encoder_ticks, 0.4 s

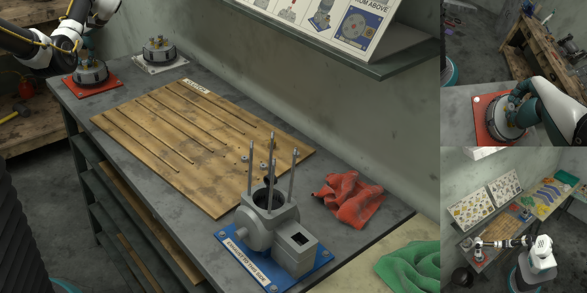R joints 39 18 69 52 -102 -76, 538 -274 97, 1 0 -100, 18 98 0, 18, tips 15 30 124, 24 63 125, 6 64 125, -10 40 66, -21 39 60. Torso joints 449. Base. Camera -788 -653 759, 79 -3 -61, -5 -100 0
2489,2252,2828,2644,889,1180,18,15,30,124,24,63,125,6,64,125,-10,40,66,-21,39,60,449,0,0,2048

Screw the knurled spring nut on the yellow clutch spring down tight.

2490,2252,2826,2644,892,1184,11,15,34,124,24,59,125,6,60,125,-10,40,66,-21,39,59,449,0,0,2048
